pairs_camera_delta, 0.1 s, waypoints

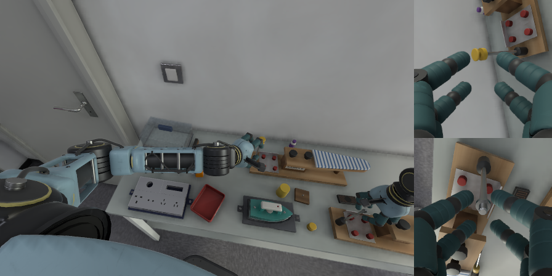R 522 237 587, 8 62 78, -12 -77 62, 16, tips 18 -17 131, 19 16 131, -19 16 131, -19 -16 131. L 160 39 623, 62 -7 78, -29 90 31, 25, tips 19 21 131, 19 -21 131, -19 -21 131, -19 21 131. Base. Head 23 52. Camera 1569, 0 -62 -79

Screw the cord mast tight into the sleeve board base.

R: position x=-2 y=-5 z=+4 rotation rx=-0.2 ry=-14.4 rz=-17.6 grip=+1 thumb thumb_x=+0 thumb_y=+0 thumb_z=+0 index index_x=+0 index_y=+0 index_z=+0 middle middle_x=+0 middle_y=+0 middle_z=+0 ring ring_x=+0 ring_y=+0 ring_z=+0 | L: position x=+0 y=+0 z=+0 rotation rx=+0.0 ry=-0.2 rz=+0.3 grip=+1 thumb thumb_x=+0 thumb_y=+1 thumb_z=+0 index index_x=+0 index_y=+0 index_z=+0 middle middle_x=+0 middle_y=-1 middle_z=+0 ring ring_x=+0 ring_y=+1 ring_z=+0 | base forward=+0 left=+0 turn_left=+0.0
